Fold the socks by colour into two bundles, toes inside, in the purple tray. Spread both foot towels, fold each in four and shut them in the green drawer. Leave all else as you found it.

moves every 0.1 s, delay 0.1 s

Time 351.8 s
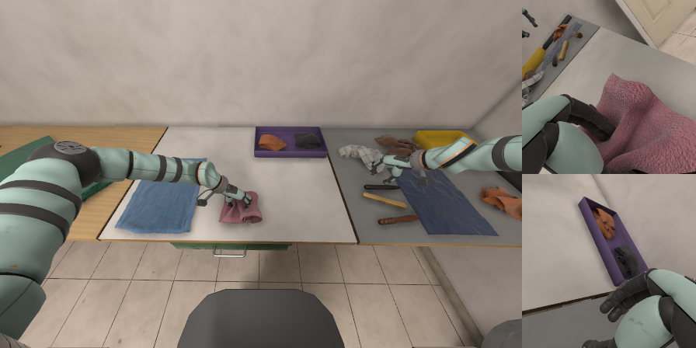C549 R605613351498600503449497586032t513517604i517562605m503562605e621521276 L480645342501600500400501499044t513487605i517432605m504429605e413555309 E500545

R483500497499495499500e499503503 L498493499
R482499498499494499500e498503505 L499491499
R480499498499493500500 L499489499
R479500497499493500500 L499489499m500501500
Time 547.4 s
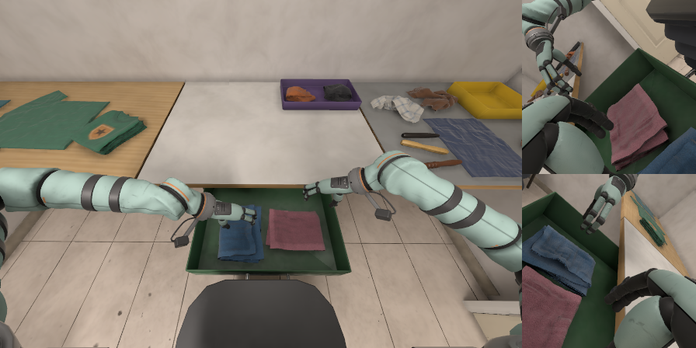C554 R544612311492600502405491530061t513503605i518576605m504576605e624581257 L487619297517599501402517488060t513497605i518424605m503424605e388555287 E500545

B495500500
B497500500
hold
hold
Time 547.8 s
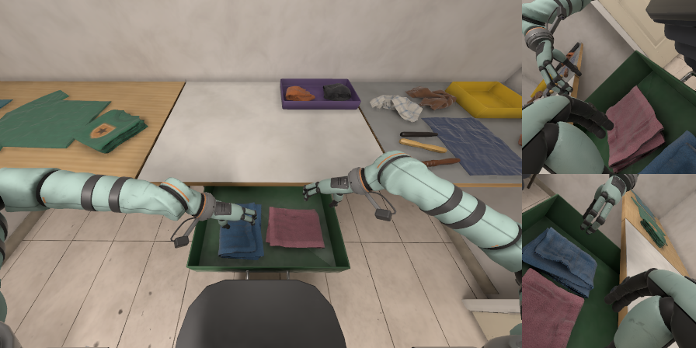C554 R544612312492600502405491530061t513503605i518576605m504576605e624581258 L487619298517599502402517488060t513497605i518424605m503424605e388556288 E500545

hold
hold
hold
hold
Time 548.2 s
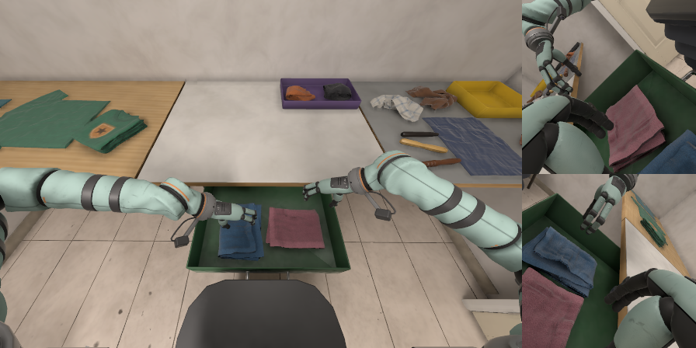C554 R544612311492600502405491530061t513503605i518576605m504576605e624581257 L487619297517599501402517488060t513497605i518424605m503424605e388556287 E500545

hold
hold
hold
hold
hold
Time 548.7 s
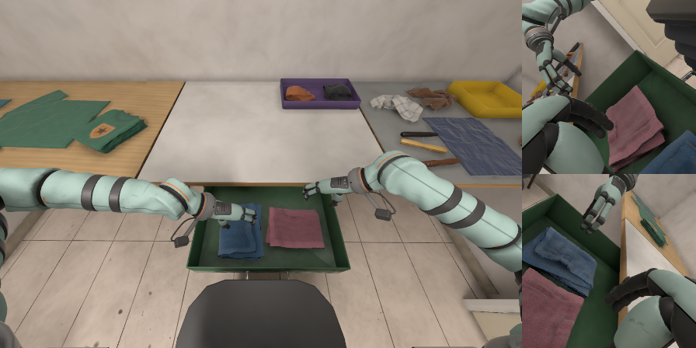C554 R544612311492600502405491530061t513503605i518576605m504576605e624581257 L487619297517599501402517488060t513497605i518424605m503424605e388556287 E500545

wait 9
R507499494502502504500i500499500m500499500
R514500489503505509500t500504500i500495500m500495500
R519501486504506512500
R522502485505506513500i500495500m500495500
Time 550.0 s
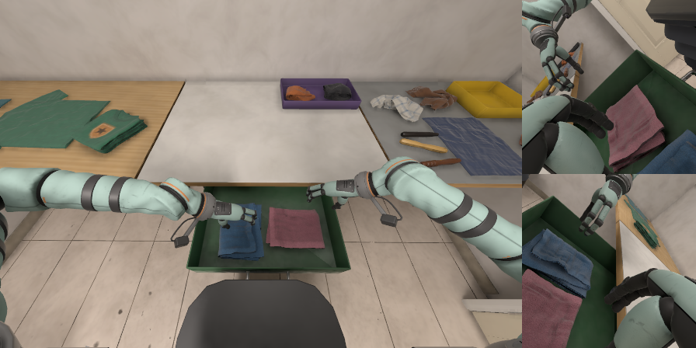C554 R548612308483598506408482534057t513504605i518573605m504574605e628582244 L487619297517599501402517488060t513497605i518424605m503424605e388556287 E500545

R522502485506507513500t500504500i500495500m500495500
R522502484506507514500i500495500m500495500
R521502482507507514500t500504500i500495500m500495500
R518503481507508513500t500504500i500495500m500495500
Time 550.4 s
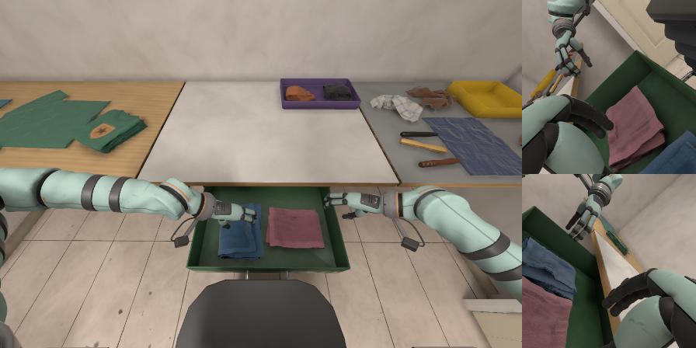C554 R557613302464591517418460541047t513508605i518568605m504568605e626586220 L487619298517599501402517488060t513497605i518424605m503424605e388556287 E500545

R514504481506508511500t500504500i500495500m500495500
R509504480506507510500t500504500i500495500m500495500
R504504478506507509500t500504500i500495500m500495500
R502504476506507508500t500505500i500495500m500495500
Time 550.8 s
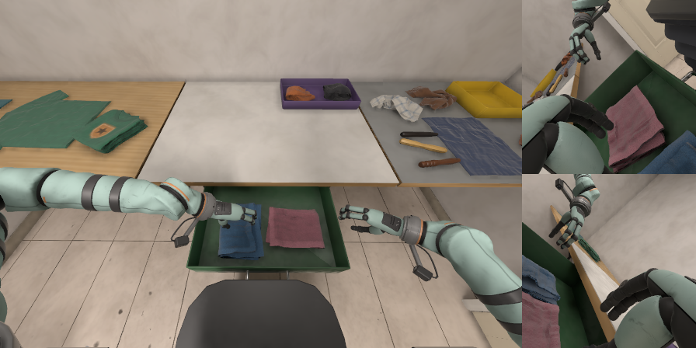C554 R563615294452582532432442545037t513513605i518562605m504562605e615593199 L487619298517599501402517488060t513497605i518424605m503424605e388556287 E500545

R501505473506507508500t500505500i500495500m500495500
R501506470506507508500t500505500i500495500m500495500
R501507469505507507500t500505500i500495500m499495500
R501508469505507506500t500505500i500495500m499495500
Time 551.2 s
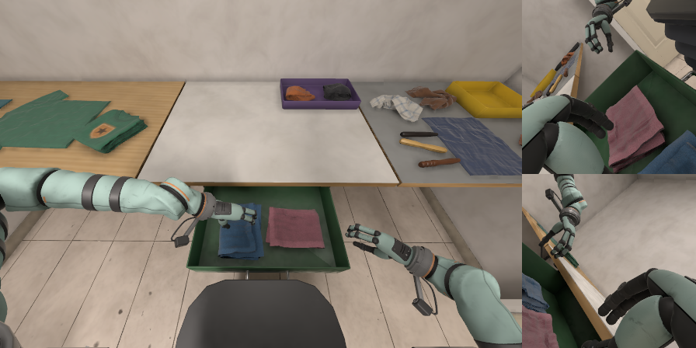C554 R563617283447572545445430546025t513518605i518556605m504556605e597595181 L487619298517599501402517488060t513497605i518424605m503424605e388556288 E500545

R500508471505507506500t500506500i500495500m500495500
R500509474504506505500t500506500i500495500m500495500
R501509477503505504500t500506500i500495500m500495500
R500510481503505503500t500506500i500495500m500495500
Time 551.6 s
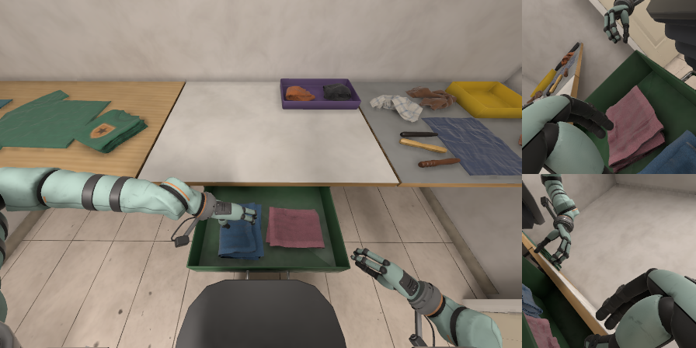C554 R564622271446564555455423546013t513524605i518550605m503550605e581593170 L487619298517599501402517488060t513497605i518424605m503424605e388556288 E500545

R495511485502505502500t500506500i500494500m500495500
R488511488501504501500t500506500i500494500m500495500
R480512489501504501500t500506500m500495500
R474514489501504501500t500506500
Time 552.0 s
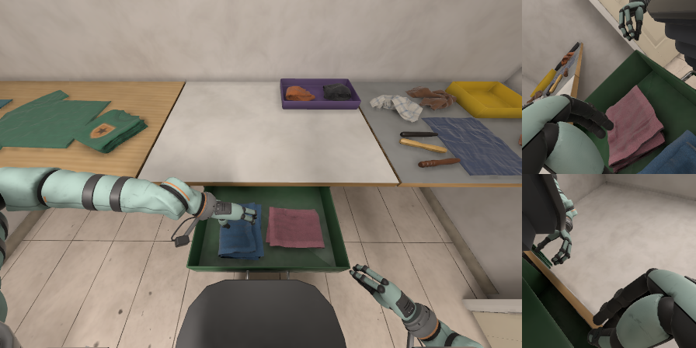C554 R560627265449560561461420546001t513531605i518544606m503544605e569592166 L487620298517599501402517488060t513497605i518424605m503424605e388556288 E500545

R470514490500504501500t500505498i500496498m500498499e476495494
R470513491500503500500t501518493i499488495m501494497e488493495
R475513493501503500500t503527486i498481491m501491495e492494495
R481512495501503501500t503524488i498484492m501492496e495498499
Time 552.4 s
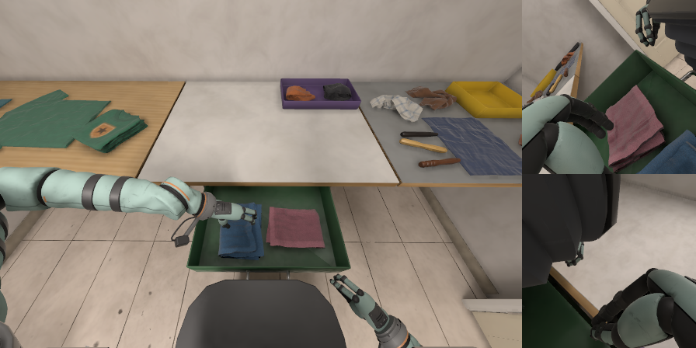C554 R547633262453559565465419548000t512536604i518541605m504540604e561590164 L487619298517599501402517488060t513497605i518424605m503424605e389556288 E500545

R487510499500502501500t502514494i498489495m500496498e498501500
R492509502500502500500t501504498i499496498m498500500e498504503
R494509505500502500500t500500499i500498500m497502501e496507505
R495508507501502500500t500500499e495508506
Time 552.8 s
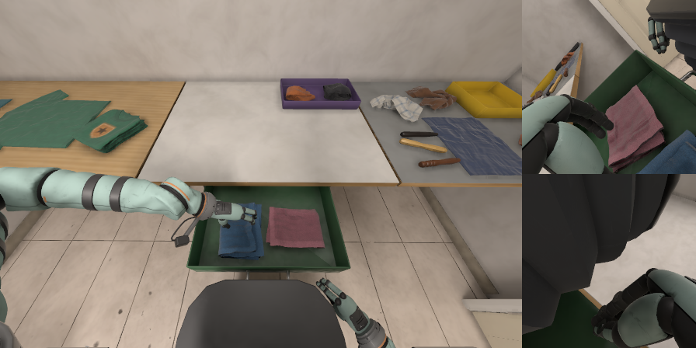C554 R542639262455558568468419548000t512537604i518542605m504540604e559591165 L487619298517599501402517488060t513497605i518424605m503424605e389556288 E500545

R496507507501502500500i500498499
R497505506500502501500t500501499
R498502503
R499499501500500500500i500498500
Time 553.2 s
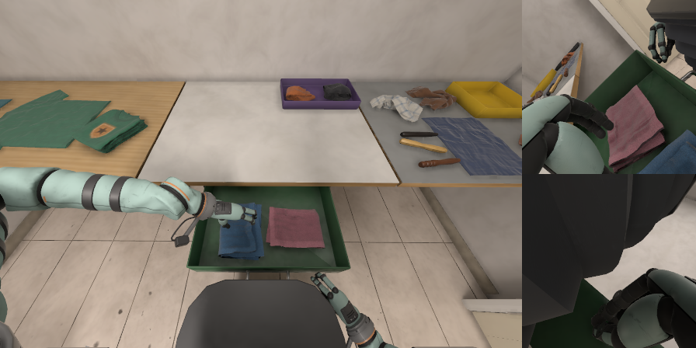C554 R540642265456557569470418549000t512536603i519542605m503541605e557594168 L487619298517599501402517488060t513497605i518424605m503424605e389555288 E500545

Rm500499500
R501499499
Rm501499500
R501498502
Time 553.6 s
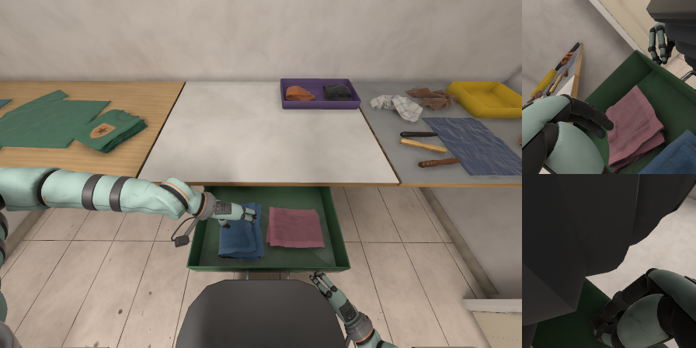C554 R540642265456558569470418549000t512536603i519542606m503541605e557594168 L487619298517599501402517488060t513497605i518424605m503424605e389556288 E500545

R500498504500501500500
R500499506
R500499507500501500500
R501499508i499498499
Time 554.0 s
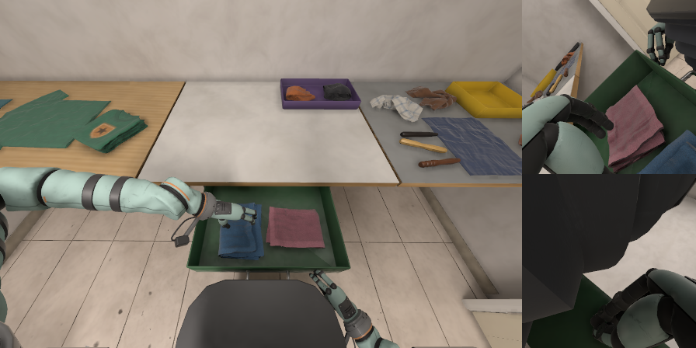C554 R540642268457558570470418549000t512535603i519542606m504540605e557596169 L487619298517599501402517488060t513497605i518424605m503424605e389556288 E500545

R501499509500501500500
R500499511500502500500
R500499512500502500500
R501499512
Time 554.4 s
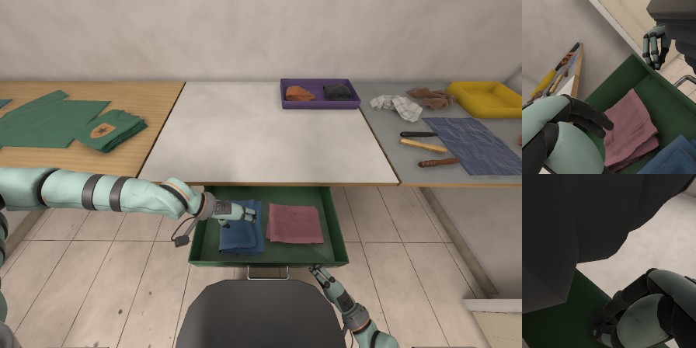C554 R540642272459558571471418550000t512535603i518542605m504539605e556598171 L487619298517599501402517488060t513497605i518424605m503424605e389556288 E500545

R501499513500502500500
R501499516e505508508
R500499518500502500500e512509509
R500499519500502500500e509510510
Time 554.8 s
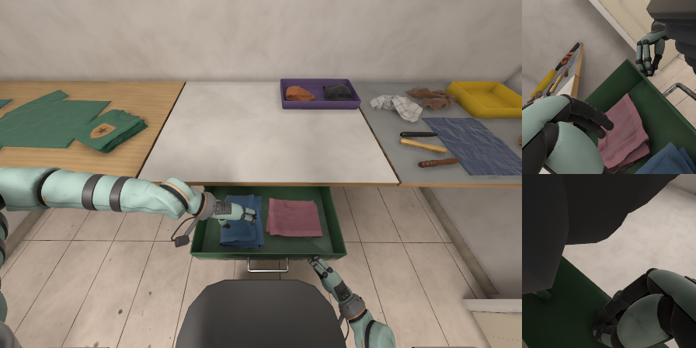C554 R540642278460557572472418550000t512535603i518542605m504539604e559602175 L487620298517599502402517488060t513497605i518424605m503424605e389556288 E500545

R501499520500503500500e503511511
R501499522500503500500
R500499523500503500500
R500499523500503500500
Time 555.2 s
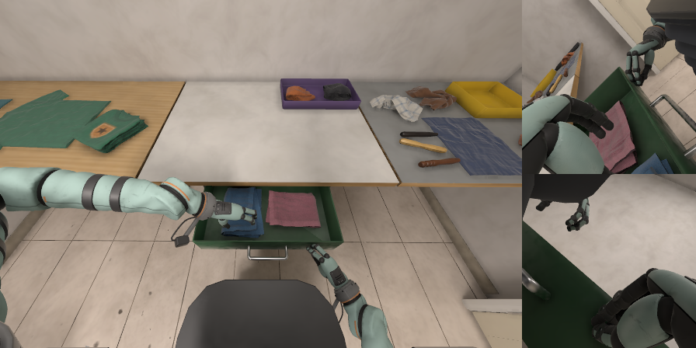C554 R541642287463557573474418551000t512535603i518542605m504539605e559606180 L487619298517599501402517488060t513497605i518424605m503424605e389555288 E500545

R500499524500503500500e507512516
R501498524500503500500e513512517
R501498525500503500500e509511518
R500499525500503500500
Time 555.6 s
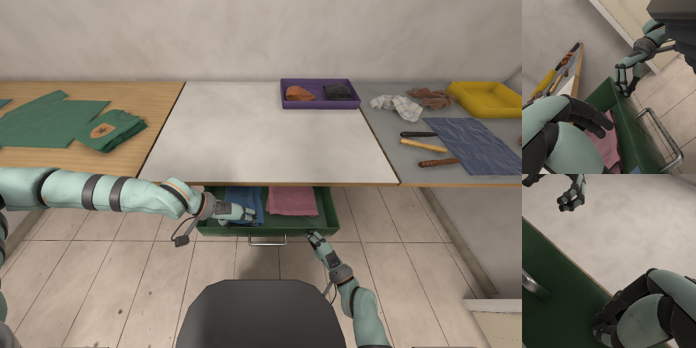C554 R541642298467557575477418552000t512535603i518542605m504539604e562612187 L487619298517599501402517488060t513497605i518424605m503424605e389555288 E500545

R500499524500503500500
R500499524500503500500
R500499524m499502500
R501498523499502500500
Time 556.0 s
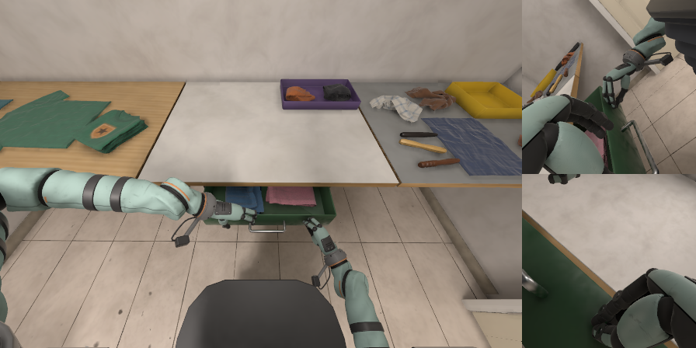C554 R541642309470557576479418553000t512535603i518542605m504539604e562616196 L487620298517599501402517488060t513497605i518424605m503424605e389556288 E500545

R501498522499503500500
R501499521500503500500m500502501
R501499519500503500500i500498499
R500499517500502500500
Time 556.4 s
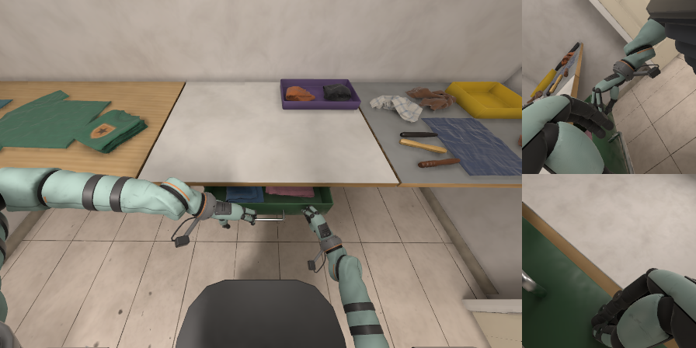C554 R541642319473557577481418554000t512535603i518542605m503539604e562619204 L487620298517599501402517488060t513497605i518424605m503424605e389556288 E500545

R500499516500502500500e502506515
R500499516500502500500e502505515
R500499515500502500500e501504514
R500499513
